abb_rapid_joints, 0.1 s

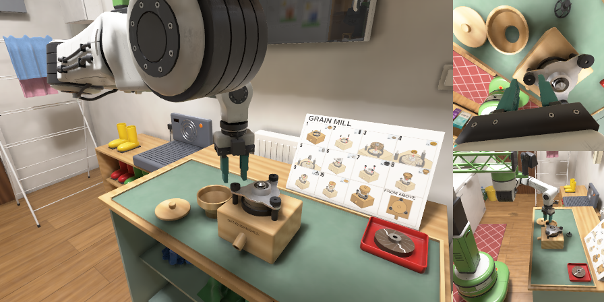R joints -91 85 104 124 -77 -81 94, 633 160 195, -1 0 -100, 77 -64 -1, 40. Torso joints 428. Camera 149 -194 516, 73 57 -38, 61 -79 -3
MoveAbsJ [-90.5,85.2,104.2,124.4,-77.2,-80.5,94.0], vmax, fine, tool0;
g_MoveTo 40.1;
Set_torso [428.3];

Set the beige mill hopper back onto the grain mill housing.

MoveAbsJ [-93.6,83.7,101.5,120.5,-78.2,-82.8,82.2], vmax, fine, tool0;
g_MoveTo 25.1;
